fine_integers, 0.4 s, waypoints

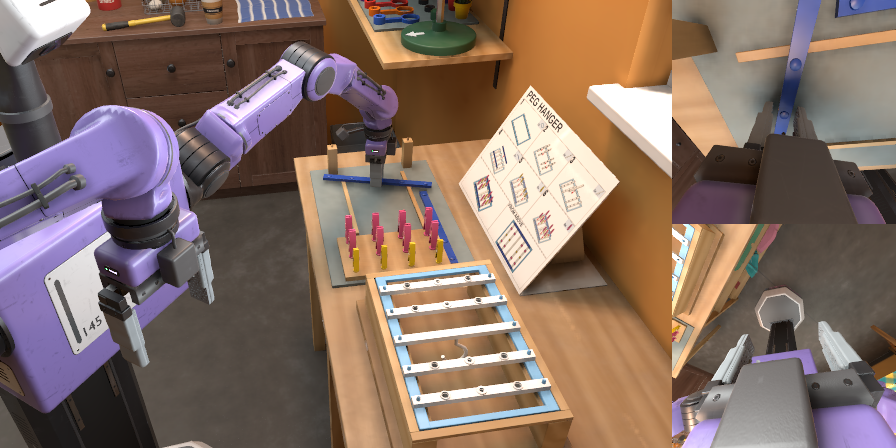R 346 -97 424, 0 0 -100, 0 -100 0, 94. L 136 802 29, 0 0 -100, 35 -94 0, 32. Base. Camera 752 -411 910, -42 68 -60, 86 51 -2
34551,-9666,42430,31415,1,6,9400,13621,80241,2914,-30905,-5573,-2,3185,0,0,0

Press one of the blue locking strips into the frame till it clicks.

34572,-9656,42391,31416,0,6,9400,13639,80237,2907,-30871,-5638,-91,685,1,-1,-4
